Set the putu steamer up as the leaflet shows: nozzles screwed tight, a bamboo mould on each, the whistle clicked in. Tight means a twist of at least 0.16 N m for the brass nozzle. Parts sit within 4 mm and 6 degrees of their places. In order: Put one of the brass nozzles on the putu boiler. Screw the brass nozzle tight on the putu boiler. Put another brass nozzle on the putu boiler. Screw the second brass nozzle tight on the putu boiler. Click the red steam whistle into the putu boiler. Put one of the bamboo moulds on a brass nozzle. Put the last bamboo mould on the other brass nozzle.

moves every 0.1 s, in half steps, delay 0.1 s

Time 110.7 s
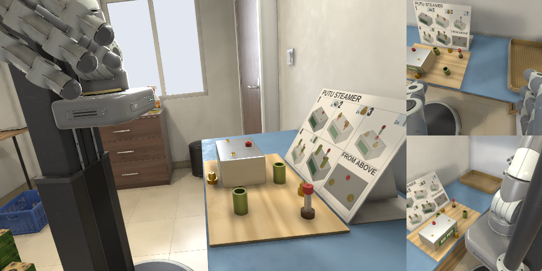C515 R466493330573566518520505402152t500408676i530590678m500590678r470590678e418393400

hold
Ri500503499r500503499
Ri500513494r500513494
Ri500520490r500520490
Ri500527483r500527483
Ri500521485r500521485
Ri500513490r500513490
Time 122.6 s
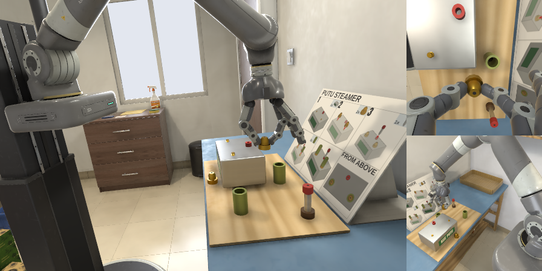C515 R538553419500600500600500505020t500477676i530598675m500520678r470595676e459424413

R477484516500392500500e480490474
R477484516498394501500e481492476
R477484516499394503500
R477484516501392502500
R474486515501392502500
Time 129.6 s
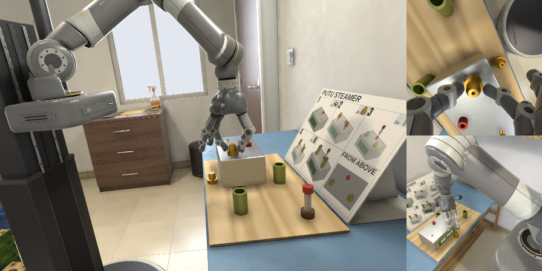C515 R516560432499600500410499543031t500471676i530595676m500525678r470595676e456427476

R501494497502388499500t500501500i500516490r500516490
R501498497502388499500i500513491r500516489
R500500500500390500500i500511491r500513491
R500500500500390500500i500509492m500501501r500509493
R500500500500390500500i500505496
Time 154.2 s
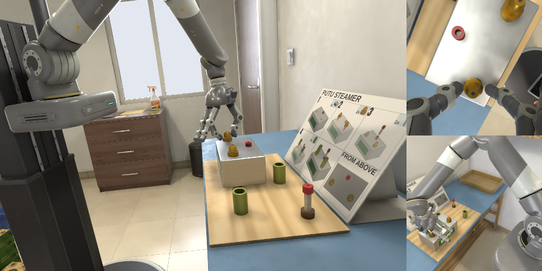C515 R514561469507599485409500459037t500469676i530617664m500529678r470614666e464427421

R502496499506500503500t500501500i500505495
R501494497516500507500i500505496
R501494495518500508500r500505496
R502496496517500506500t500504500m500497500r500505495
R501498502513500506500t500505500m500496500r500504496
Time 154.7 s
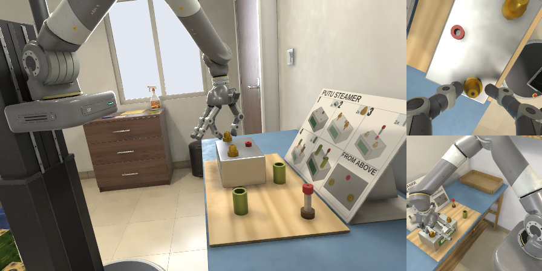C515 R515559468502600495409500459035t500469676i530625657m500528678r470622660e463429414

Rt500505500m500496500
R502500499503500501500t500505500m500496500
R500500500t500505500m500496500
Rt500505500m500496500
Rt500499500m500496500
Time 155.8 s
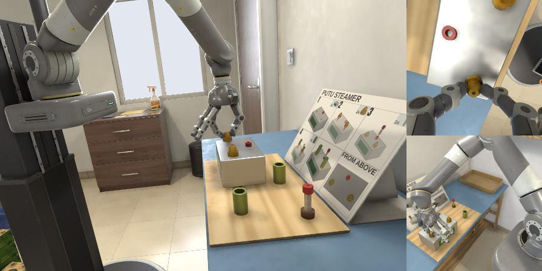C515 R515560468500600500402500481019t500477676i530619662m500519677r470618662e462430411

R498500501500604500500i500492506r500492506
R498500501500604500500i500492505r500492505
R500500500500604500500i500492505r500492505
R500500500500606500500i500492505r500492505
R501500502500608500500i500492505r500492505
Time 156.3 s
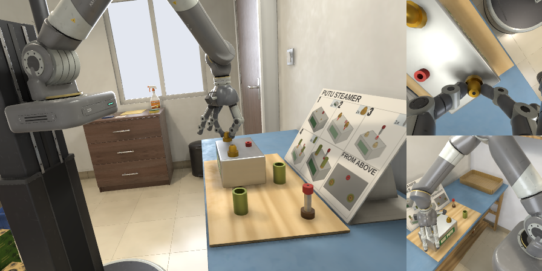C515 R515560469500600500431500572019t500477676i530606670m500520677r470606670e459421425

R501500502500608500500i500493504r500492504
R501500502500608500500
R501500502500608500500
R502500499500608500500i500498500r500497501
R502500499500608500500
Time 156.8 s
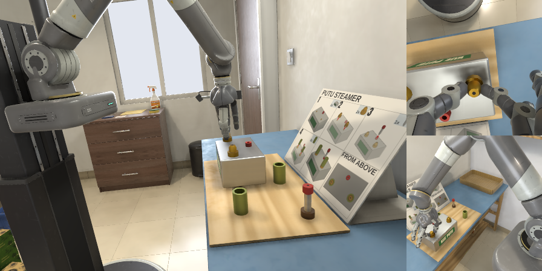C515 R515560469500600500530500595019t500477676i530599675m500520677r470597675e457418435

R502500499500608500500i500498501
R502500499500608500500i500497501
R502498499500608500500
R501498497499608498500
R501500497499608498500
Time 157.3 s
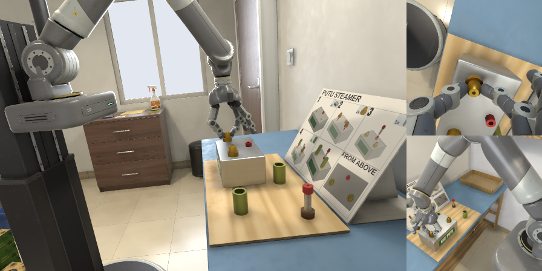C515 R515560469500600500598500520019t500477676i530594676m500520677r470595676e455416446

R501500497500608500500
R501500497500608500500
R501500497500608500500
R498498497500608500500
R498498497500608500500
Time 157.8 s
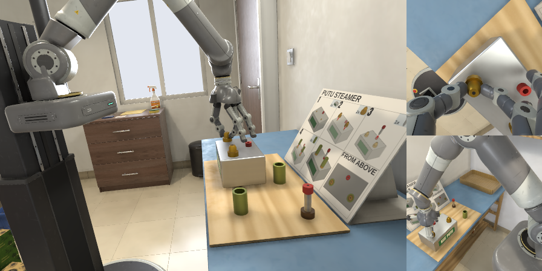C515 R515560469500600500565500424019t500477676i530594676m500520677r470595676e452415457

R498500497500608500500
R498500497498606501500
R496498498498608501500
R497498499500608500500
R497500499500608500500
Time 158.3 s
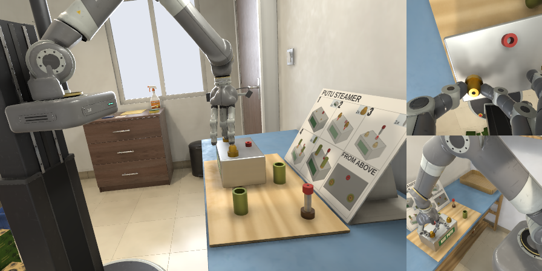C515 R515560468500600500465500406019t500477676i530594676m500520677r470595676e449417469

R497498499498608501500
R497498499498608501500
R497498499500606500500
R497498499500604500500
R498498501498578501500t500506498m500493497
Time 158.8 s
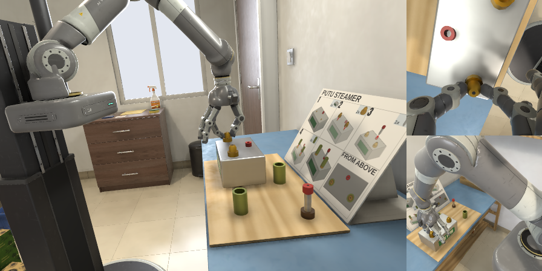C515 R515560468500600501400500494019t500477676i530594676m500520677r470595676e445422485

R498498501497534499500t500499500m500501500
R497498499500508500500t500498500m500502500
Rt500497500m500502500
Rt500497500m500503500
Rt500497500i500502499m500504500r500502499
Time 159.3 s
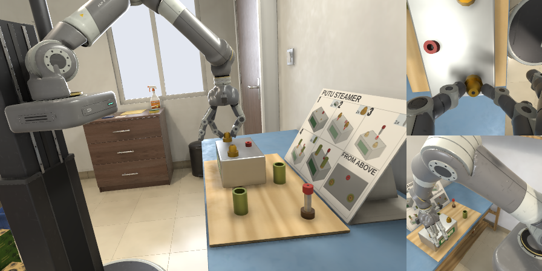C515 R515559468500600500401500510025t500474676i530594676m500522678r470595676e444423487

hold
Ri500514493r500514493
R500500500500470500500i500520489m500501500r500520488
R502498499500424500500r500519488
R502498496500398500500i500515490m500501500r500514490
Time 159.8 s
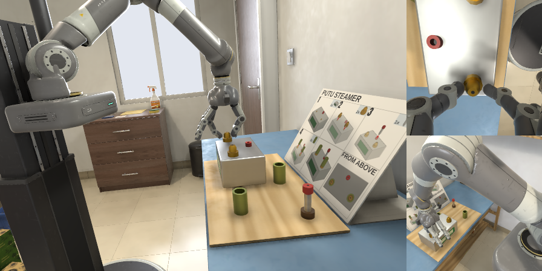C515 R514560469500600500400500492031t500471676i530610668m500526678r470611668e445423486

R501500497500390500500i500511491r500510493
R500500500500390500500i500508494r500506495
R500498500500392500500i500504496r500504497
R500498500502392499500
R500500500502392499500i500502498
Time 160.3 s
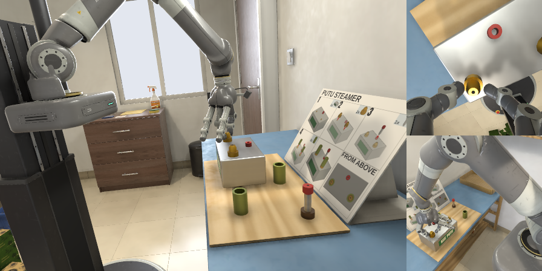C515 R515559468500600499459499409032t500471676i530623658m500526678r470624657e448418474

R500500500500392500500
R500500500501390502500
R502498499501392502500
R502498499500392500500
R500500500500392500500
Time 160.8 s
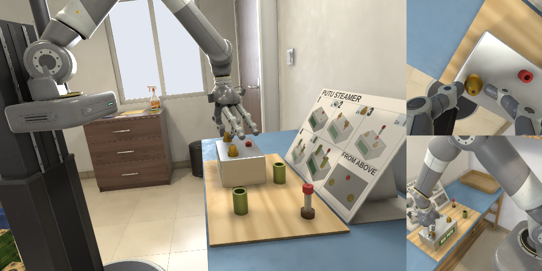C515 R515559468500600500569500428032t500471676i530625657m500526678r470625657e451415459

R498502501500392500500
R500500500500392500500
R500500500501392502500
R500500500501392502500
R500500500500392500500
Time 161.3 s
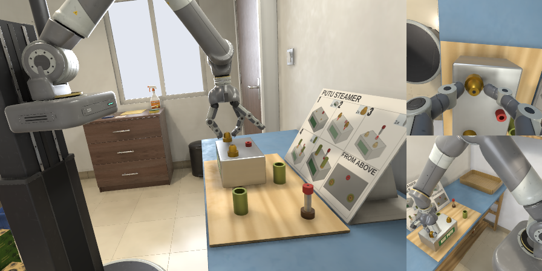C515 R515559469500600500597500526032t500471676i530625657m500526678r470625657e454415447

R500500500500392500500
R498500501500392500500
R500500500500392500500
R499500498500392500500
R500500500500392500500
